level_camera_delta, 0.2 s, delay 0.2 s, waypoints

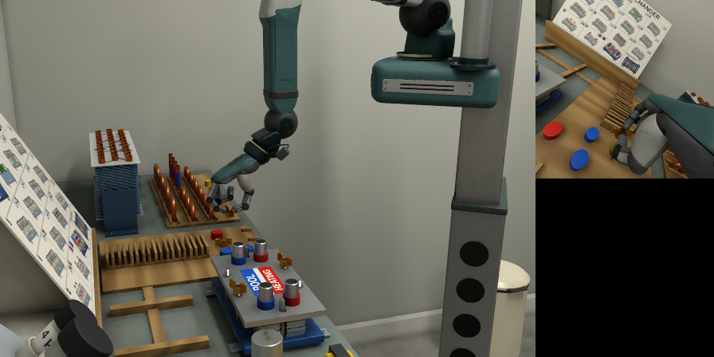R -87 442 1233, -3 99 -15, -99 -5 -15, 3, tips 18 33 106, 19 59 108, 7 44 64. Base. Camera 526, 0 28 96, 100 0 0

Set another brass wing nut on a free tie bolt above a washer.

R504466382500476500497t500506498i500494498m500501499 B500500500
